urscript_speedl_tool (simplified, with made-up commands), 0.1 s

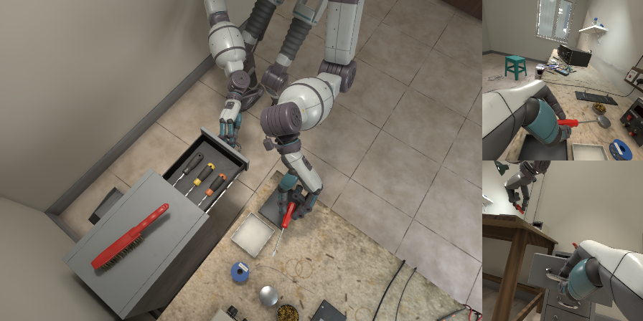R -13 1118 520, 5 64 -77, -47 -67 -58, 0, tips 20 51 152, 29 67 156, 5 60 152. L 152 837 184, -28 72 -64, -91 2 42, 5, tips 24 -40 153, 24 -75 154, 9 -56 78. Camera 1146, 2 93 37, 100 -2 0

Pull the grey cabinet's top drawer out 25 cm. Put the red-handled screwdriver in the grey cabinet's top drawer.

right: speedl(in_tool([0.000, 0.000, 0.000, 0.00, 0.00, 0.00]), a=5)
right: rq_move(255)
right: set_thumb([0.000, -0.015, -0.006])
right: set_index([-0.005, 0.009, -0.005])
right: set_middle([-0.001, 0.016, 0.001])
left: speedl(in_tool([-0.021, 0.230, -0.006, -0.27, -0.12, 0.28]), a=5)
left: rq_move(255)
left: set_thumb([0.000, 0.000, 0.000])
left: set_index([0.000, 0.000, 0.000])
left: set_middle([0.000, 0.000, 0.000])
